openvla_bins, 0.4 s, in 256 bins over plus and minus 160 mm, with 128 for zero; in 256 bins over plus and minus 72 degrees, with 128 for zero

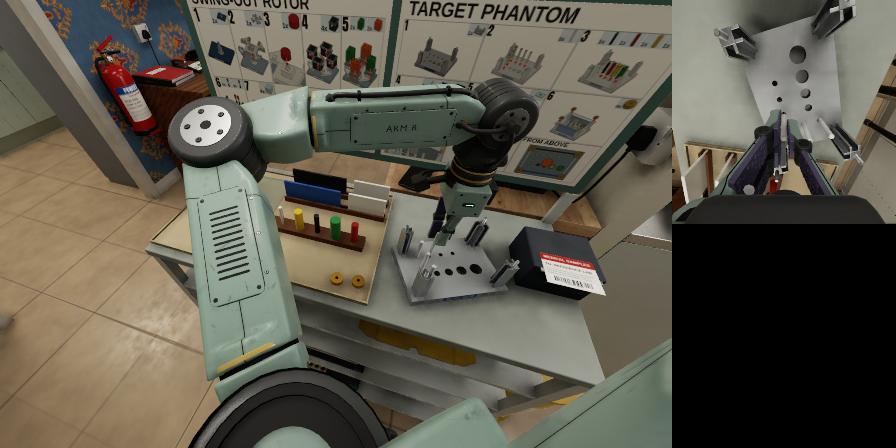R 212 23 518, 0 68 73, -13 72 -68, 7. Base. Head -23 47. Camera 1347, 0 -68 -73

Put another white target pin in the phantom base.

128 138 140 128 128 128 0 128 128 128 128 128
